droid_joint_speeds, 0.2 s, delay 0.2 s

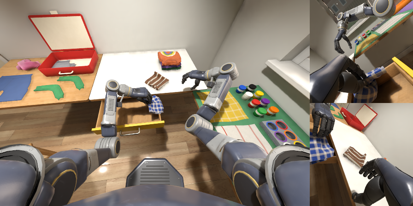R joints 0 47 32 72 27 -100 -69, 601 -218 862, 15 19 -97, 60 76 24, 52, tips 15 13 125, 21 80 126, 4 81 125, -12 81 121, -27 83 109. L joints 2 30 2 75 61 -95 -76, 502 42 803, 5 -41 -91, -9 91 -41, 0, tips 16 -39 125, 21 -53 126, 4 -52 126, -12 -47 121, -27 -49 109. Torso joints 500. Base. Head 0 54. Camera 107 0 1351, 58 0 -82, 0 -100 0

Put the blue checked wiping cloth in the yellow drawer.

[0.00, 0.00, 0.00, 0.00, 0.00, 0.00, 0.00, 0.46, 0.000, 0.000, 0.000, 0.000, 0.000, 0.000, 0.000, 0.000, 0.000, 0.000, 0.000, 0.000, 0.000, 0.000, 0.000, 0.09, -0.05, 0.05, -0.12, 0.07, -0.03, -0.20, 1.00, 0.000, 0.000, 0.000, 0.000, 0.000, 0.000, 0.000, 0.000, 0.000, 0.000, 0.000, 0.000, 0.000, 0.000, 0.000, 0.000, 0.000, 0.000, 0.00, 0.00, 0.00]
